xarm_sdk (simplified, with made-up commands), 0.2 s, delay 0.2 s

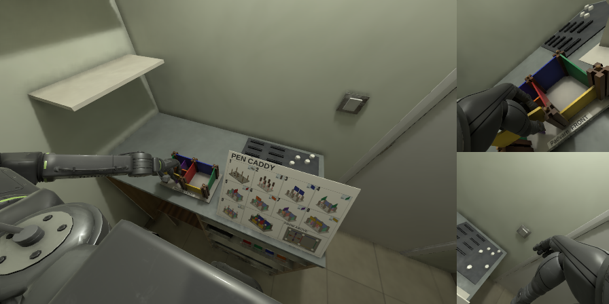R 525 -265 567, 0 0 -100, 100 0 0, 81, tips 13 -10 103, 18 89 104, 3 90 105, -11 90 102, -24 88 86. L 370 378 110, -4 -6 -100, -100 -3 4, 7, tips 12 -23 106, 19 -42 103, 5 -44 102, -7 -37 46, -18 -35 42. Base. Head 23 49. Camera 125 31 679, 61 26 -75, 39 -92 0
right.set_servo_cartesian([525.3, -265.1, 567.5, -179.9, 0.0, 90.0])
right.set_gripper_position(850)
right.move_thumb(12.6, -10.4, 103.3)
right.move_index(17.7, 89.0, 104.3)
right.move_middle(3.3, 89.6, 105.3)
right.move_ring(-10.5, 89.9, 102.2)
right.move_little(-23.6, 87.9, 85.7)
left.set_servo_cartesian([369.9, 378.1, 110.3, 177.6, -3.5, -88.1])
left.set_gripper_position(78)
left.move_thumb(11.9, -23.2, 105.7)
left.move_index(19.0, -42.4, 103.3)
left.move_middle(4.6, -44.1, 102.0)
left.move_ring(-7.3, -37.0, 45.7)
left.move_little(-18.2, -35.0, 42.5)
base.move(0.0, 0.0, 0.0)
head.move(22.9, 48.7)

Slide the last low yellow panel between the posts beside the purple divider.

right.set_servo_cartesian([525.3, -264.6, 567.3, -179.9, 0.0, 90.0])
left.set_servo_cartesian([367.5, 382.6, 124.3, 183.3, 3.9, -90.7])
left.set_gripper_position(218)
left.move_thumb(12.9, -21.7, 104.7)
left.move_index(20.1, -54.8, 104.4)
left.move_middle(5.2, -55.1, 105.2)
left.move_ring(-8.3, -34.0, 53.2)
left.move_little(-18.3, -33.5, 47.2)
base.move(0.0, -0.1, 0.0)
